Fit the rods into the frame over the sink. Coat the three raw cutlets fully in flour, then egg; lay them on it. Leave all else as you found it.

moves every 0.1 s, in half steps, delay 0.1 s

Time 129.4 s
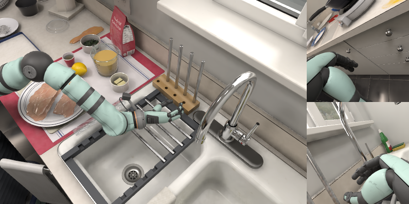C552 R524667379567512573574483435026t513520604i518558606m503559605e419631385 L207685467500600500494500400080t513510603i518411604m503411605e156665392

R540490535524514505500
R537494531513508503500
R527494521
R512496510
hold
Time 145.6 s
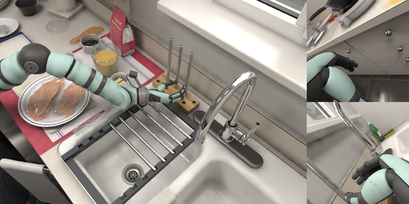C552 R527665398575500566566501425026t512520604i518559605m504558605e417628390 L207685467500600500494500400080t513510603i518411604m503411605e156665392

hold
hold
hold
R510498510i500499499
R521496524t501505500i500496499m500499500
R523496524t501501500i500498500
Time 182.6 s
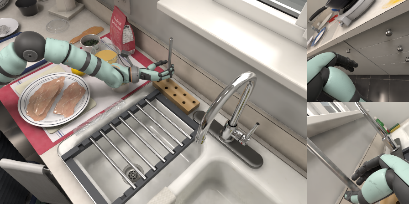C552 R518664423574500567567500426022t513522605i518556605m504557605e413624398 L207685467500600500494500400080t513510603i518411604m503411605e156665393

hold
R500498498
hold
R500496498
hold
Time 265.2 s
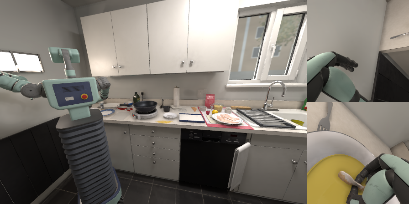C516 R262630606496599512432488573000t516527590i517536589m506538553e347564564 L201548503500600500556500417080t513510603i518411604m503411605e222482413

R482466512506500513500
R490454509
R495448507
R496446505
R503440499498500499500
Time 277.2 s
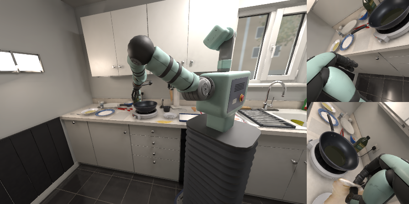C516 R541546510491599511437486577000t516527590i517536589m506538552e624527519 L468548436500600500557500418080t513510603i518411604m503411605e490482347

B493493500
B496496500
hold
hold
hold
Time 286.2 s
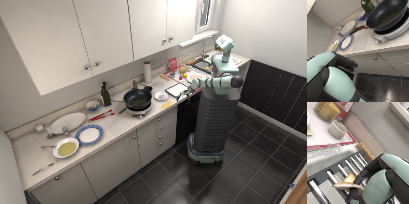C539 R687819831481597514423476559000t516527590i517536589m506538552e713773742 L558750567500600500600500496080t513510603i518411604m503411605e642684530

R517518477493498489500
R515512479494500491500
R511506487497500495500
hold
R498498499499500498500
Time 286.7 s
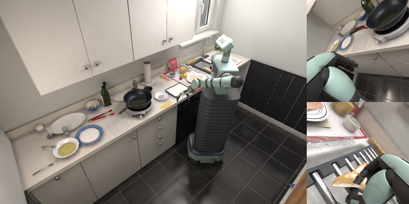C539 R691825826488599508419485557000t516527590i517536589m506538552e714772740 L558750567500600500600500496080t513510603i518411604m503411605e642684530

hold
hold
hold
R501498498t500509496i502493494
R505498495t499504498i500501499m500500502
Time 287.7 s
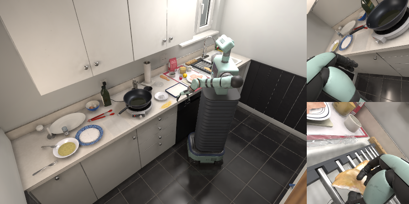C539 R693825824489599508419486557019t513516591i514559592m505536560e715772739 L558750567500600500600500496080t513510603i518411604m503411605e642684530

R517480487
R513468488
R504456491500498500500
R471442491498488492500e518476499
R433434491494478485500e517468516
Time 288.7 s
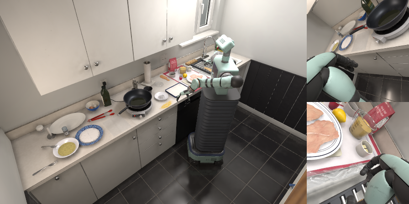C539 R671806818507600500405506531029t513511591i513568591m505536563e720759748 L558750567500600500600500496080t513510603i518411604m503411605e642684531

R386486446494462493500e466496544
R398496428496466501500e475510521
R408504413496470509500
R416510405496472516500
R423516401497474519500
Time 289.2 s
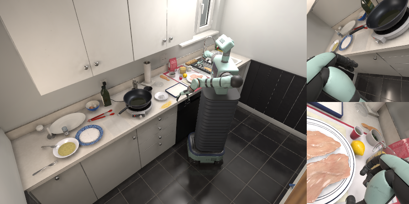C539 R642804802512599499401512498029t513511591i513568591m505536563e713758757 L558750567500600500600500496080t513510603i518411604m503411605e642684530

R425518400497474519500e482552472
R426518402495474520500e476554471
R432518411495478518500e474550474
R442520424498482515500e475544476
R462526450499488511500e479536477
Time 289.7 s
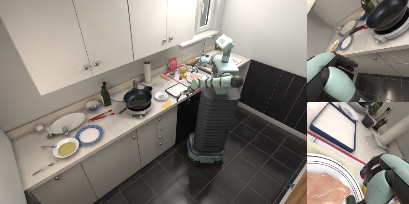C539 R621809775496600498403495474029t513511591i513568591m505536563e708771751 L558750567500600500600500496080t513510603i518411604m503411605e642684530

R481528476497494505500e485526481
R494520491499496502500
R499508498
hold
hold
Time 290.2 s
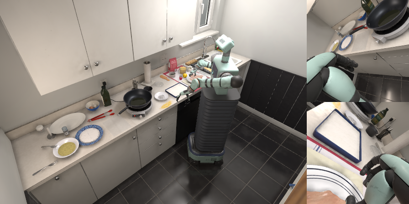C539 R615815768491600497406490468029t513511591i513568591m505536563e704777746 L558750567500600500600500496080t513510603i518411604m503411605e642684530

hold
R498498501
R500504500499502498500
R512526499502506493500
R524550498505508488500
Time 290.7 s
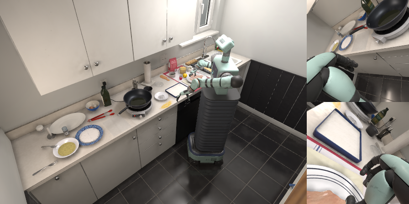C539 R615816768491600497406491469029t513511591i513568591m505536563e704777746 L558750567500600500600500496080t513510603i518411604m503411605e642684530

R524552498505508486500
R516544498503506489500
R508532500
R504524501499502498500e494512485
R500520500
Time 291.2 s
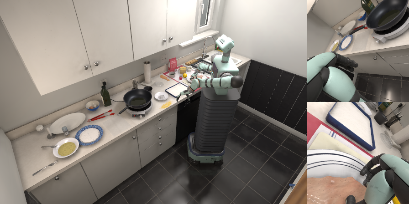C539 R621828767500600500403500474029t513511591i513568591m505536563e705780741 L558750567500600500600500496080t513510603i518411604m503411605e642684530

R500518500
R500510500
Ri500500501
hold
Rt501500500
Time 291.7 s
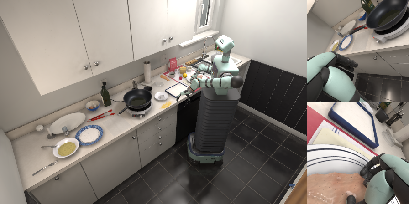C539 R621831767500600500403500475028t512511590i513568590m505536563e704782739 L558750566500600500600500496080t513510603i518411604m503411605e642684530

Rt501502500i500498501
R501504502501500498500t501505500i500495501
R501506502503500495500
R501506502501500496500t501504500i501496501
R501506502501500496500t501503500i501496501
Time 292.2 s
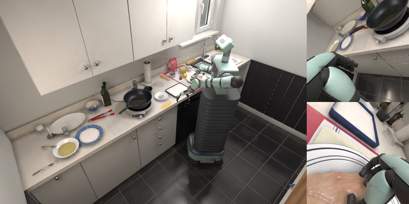C539 R621832767502600501403502475023t513514590i514563591m505536563e704782739 L558750566500600500600500496080t513510603i518411604m503411605e642684530

R501506502500500494500i501496501
R501506502502500493500i500496501
R502508501502500493500t500503500i500496500
R502508501502500491500t500504500i500495500
R502508501t501505500
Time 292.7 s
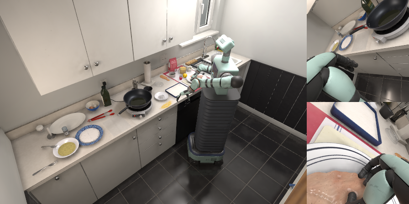C539 R622832768506600502403507475019t513516590i514559591m505536563e704781741 L558750566500600500600500496080t513510603i518411604m503411605e642684530

R502508501501498496500i501496500
R503506503t501505500i500496500
R503506503t500499500i500496500
R502506501t500500501i500499500
R504504501t501505499i501495498m500500498
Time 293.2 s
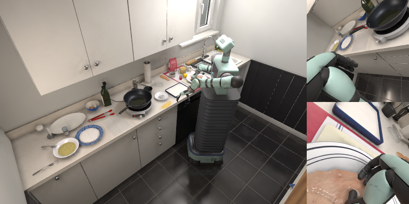C539 R622832768509600503404509474014t514519590i514556591m505536563e704781742 L558750566500600500600500496080t513510603i518411604m503411605e642684530

R505504503t501511497i502491496m500500497
Rt501513496i502488495
R502502501t502512497m500500497
Ri501492497m500500497
Rt501509498i501493499
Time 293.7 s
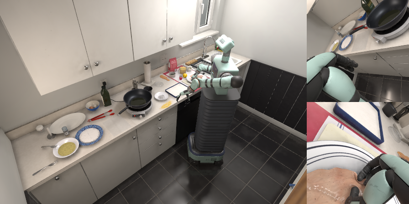C539 R623832768509600503404510474005t514525588i516549588m505536560e704780742 L558750566500600500600500496080t513510603i518411604m503411605e642684530

R501502502t501509497m500500497
Rt501509497i501494499
Rt501510496i501493498m500500497
Rt501510496i501493498
Rt501510496i501493498
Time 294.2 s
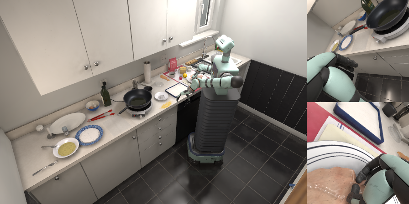C539 R623832768509600503404510474000t515529589i516544588m505536555e704780742 L558750566500600500600500496080t513510603i518411604m503411605e642684530

Rt501510496i501493498m500501499
Rt501511496m500501499
Ri501493497
Rt502511495i501492497m500501499
hold
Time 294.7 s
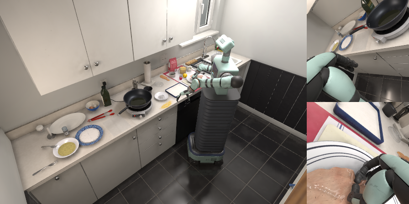C539 R623832768509600503404510474000t515531589i517543589m505537553e704780742 L558750566500600500600500496080t513510603i518411604m503411605e642684530

Rt502512494
hold
hold
R501494502
R500484500
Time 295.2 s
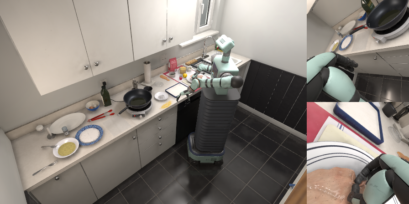C539 R623832768509600503404510474000t514530590i516542589m505538553e704780742 L558750566500600500600500496080t513510603i518411604m503411605e642684530

R498488501i502492496
Rt502513493i502491495
hold
hold
Ri502490494
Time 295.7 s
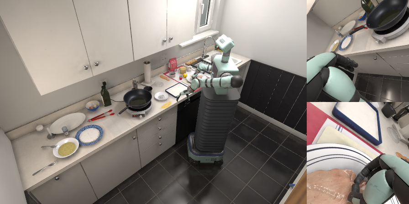C539 R623830768510599503404510474000t514531591i516543590m505538553e705779743 L558750567500600500600500496080t513510603i518411604m503411605e642684530

R500496500
R501496502
Rt502514493
hold
Rt502514492
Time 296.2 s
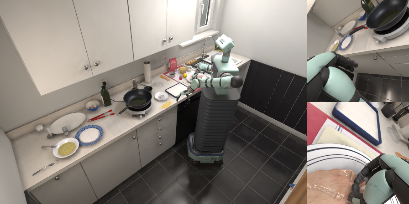C539 R623829768510599503404510474000t514531591i516542591m505538553e705779743 L558750567500600500600500496080t513510603i518411604m503411605e642684530

Ri502489493
R500496500
R500488500t501506496i500497497m500499502
R500480500t500492500i498513501m500498506e501496504
R498476501t499481500i497523501m500499505e501496504
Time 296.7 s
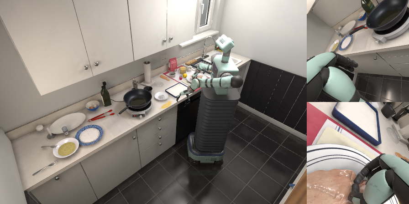C539 R624828768510599503404510474000t514532591i516543591m505538553e705778743 L558750567500600500600500496080t513510603i518411604m503411605e642684530

R497474503500502500500t498480501m500500507
R495474505498504501500i498515500m500500505
R492476508499504502500t499493499m500500504
R488476516500508506500i500503499
R483476523498512509500
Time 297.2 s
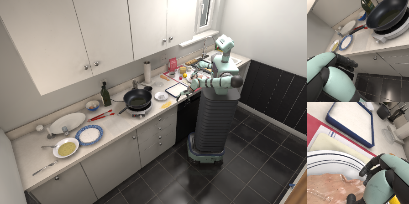C539 R622822769509600502403509476026t512513591i513566592m505536562e706776746 L558750567500600500600500496080t513510603i518411604m503411605e642684530

R482478526498514509500
R480480526498514509500
R482482524498512509500
R485484521500510506500
R489490513499508504500
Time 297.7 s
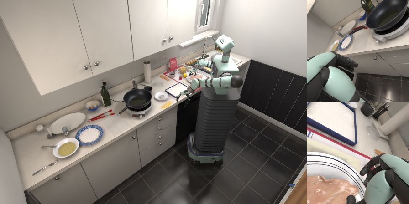C539 R617817776501600500401501488028t513511591i513568591m505536562e704777748 L558750567500600500600500496080t513510603i518411604m503411605e642684530

R495496505
hold
hold
R498526499501504502500e491522475
R495554497501508504500
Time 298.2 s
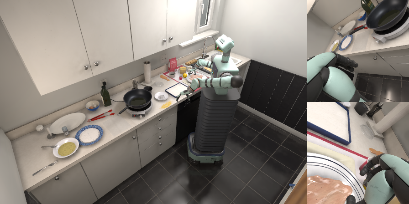C539 R616816778499600499400499492028t513511591i513568591m505536562e703777748 L558750567500600500600500496080t513510603i518411604m503411605e642684530

R495552495503508503500
R497538497502506501500
R498528499
R498522501
R500518500
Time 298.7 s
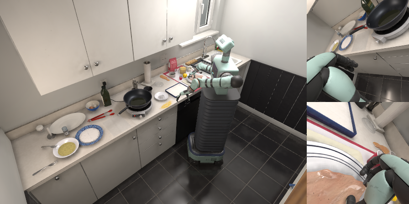C539 R615828777496600500400497497028t512511591i513568591m505536562e700784740 L558750567500600500600500496080t513510603i518411604m503411605e642684530

R500516500
R500510500
Rt501500500
hold
R501504502t501499500i500501501
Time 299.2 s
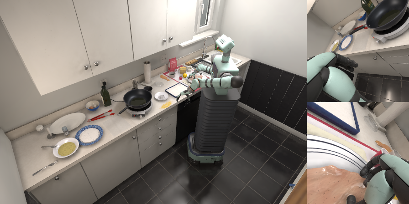C539 R615831777496600501400496497028t512512590i513567591m505536562e699785739 L558750566500600500600500496080t513510603i518411604m503411605e642684530

Rt501502500i500498501
R501504502499500498500t501505500i500496501
R502506501499500496500
R502506501498500494500i501495500
R502506501500500494500i501495500
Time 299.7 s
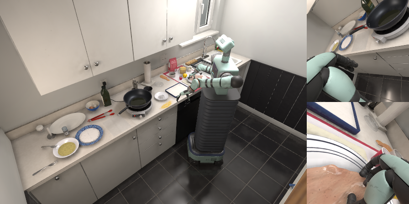C539 R615831777497600500400498497023t513514590i513564591m505536562e699785739 L558750566500600500600500496080t513510603i518411604m503411605e642684530

R501506502501500496500t501502500
R501506502500500494500i500496501
R502508501500500492500t501503501i500496501
R502508501500500492500i500496501e494504500
R502510501t501504501i501496501
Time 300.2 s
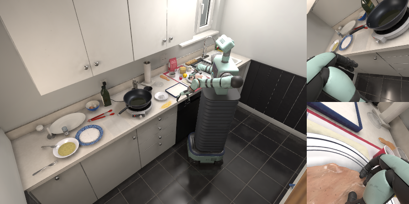C539 R616832777503600501400503498018t513517590i514559591m505536562e698784741 L558750566500600500600500496080t513510603i518411604m503411605e642684530

R502510501499500496500t501504500i501495500
R504510501t501504500
Rt501504500i501495500
R502508501t501504500i499500500
R502506501t500501500i500498499
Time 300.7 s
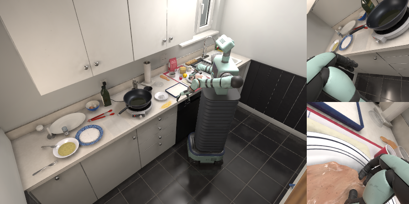C539 R617832777505600501400505498013t514520590i515555591m505536562e698785741 L558750566500600500600500496080t513510603i518411604m503411605e642684530

R504506501t501506499i501494498m500500498
Rt501510497i502489495m500500497
R502504501t501511497i502488495
Rt501511497i502490496m500500497
Ri501493498m500500497
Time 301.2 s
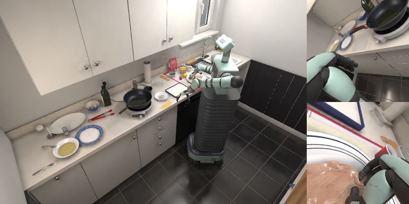C539 R617832777506600501400506498004t514526588i516549588m505536560e699784741 L558750566500600500600500496080t513510603i518411604m503411605e642684530

R502502501t501507498i501494499
Rt501507498m500500497
Rt501507497i501493499
Rt501508497i501493499m500500498
Rt501509496i501492498m500500498
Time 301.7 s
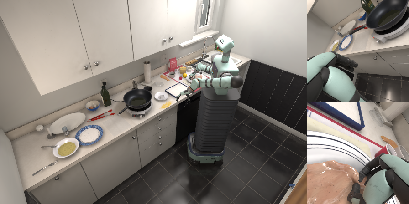C539 R617832777506600501400506498000t515531588i517545588m505536556e699784741 L558750566500600500600500496080t513510603i518411604m503411605e642684530

Rm500501498
Rt501509496i500492497
Ri501492497
Rt502510496
Ri500492496
